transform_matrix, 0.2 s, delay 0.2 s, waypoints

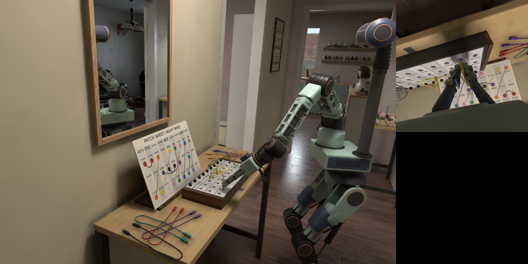R 581 345 891, 65 -25 -72, 38 93 1, 11. Base. Camera 622 1502 1450, 8 -96 -28, -99 -9 3
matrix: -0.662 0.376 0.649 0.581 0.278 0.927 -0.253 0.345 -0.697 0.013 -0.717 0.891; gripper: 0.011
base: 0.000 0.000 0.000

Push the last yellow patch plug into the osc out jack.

matrix: -0.661 0.376 0.649 0.581 0.278 0.927 -0.254 0.345 -0.697 0.013 -0.717 0.884; gripper: 0.000
base: 0.000 -0.001 0.000
